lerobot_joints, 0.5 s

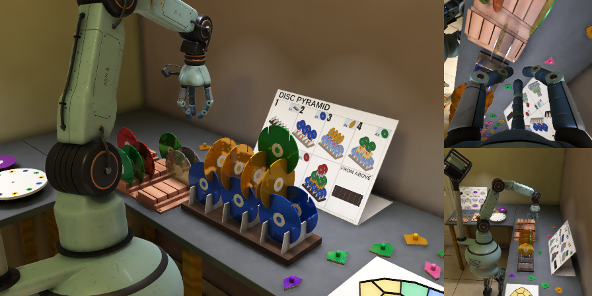R joints 60 15 95 10 66 12, 244 -405 226, 1 2 -100, 23 -97 -2, 19, tips 0 -18 146, 15 9 146, -15 9 147. Torso joints 257. Base. Camera -989 232 687, 79 -47 -38, -51 -86 1
{"j1.pos": 60.4, "j2.pos": 15.3, "j3.pos": 95.4, "j4.pos": 9.9, "j5.pos": 66.0, "j6.pos": 12.5, "grip.pos": 13, "thumb_x.pos": 0.0, "thumb_y.pos": -17.6, "thumb_z.pos": 146.2, "index_x.pos": 15.0, "index_y.pos": 8.8, "index_z.pos": 146.2, "middle_x.pos": -14.8, "middle_y.pos": 8.9, "middle_z.pos": 146.5, "t1.pos": 257.1, "forward.pos": 0.0, "left.pos": 0.0, "turn_left.pos": 0.0}

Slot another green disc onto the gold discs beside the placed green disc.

{"j1.pos": 50.0, "j2.pos": 23.4, "j3.pos": 89.3, "j4.pos": 10.6, "j5.pos": 61.6, "j6.pos": 21.6, "grip.pos": 13, "thumb_x.pos": 0.0, "thumb_y.pos": -17.7, "thumb_z.pos": 146.0, "index_x.pos": 14.8, "index_y.pos": 8.8, "index_z.pos": 146.2, "middle_x.pos": -15.0, "middle_y.pos": 8.8, "middle_z.pos": 146.5, "t1.pos": 257.1, "forward.pos": 0.0, "left.pos": 0.0, "turn_left.pos": 0.0}
